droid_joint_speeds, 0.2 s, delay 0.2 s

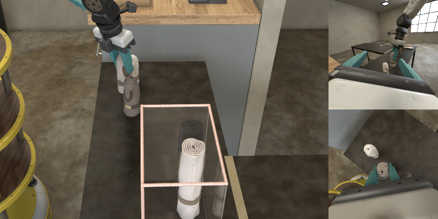R joints -22 40 -19 106 34 27 108, 637 -25 117, 19 24 -95, 77 -64 0, 32. L joints 47 38 6 123 80 78 -3, 548 220 238, 59 -80 -7, -78 -55 -29, 110. Camera 694 -1105 770, 5 80 -60, 100 -5 2

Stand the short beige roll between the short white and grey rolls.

[0.07, 0.12, 0.07, -0.05, 0.05, -0.09, -0.07, 0.72, 0.00, 0.00, 0.00, 0.00, 0.00, 0.00, 0.00, 0.00]
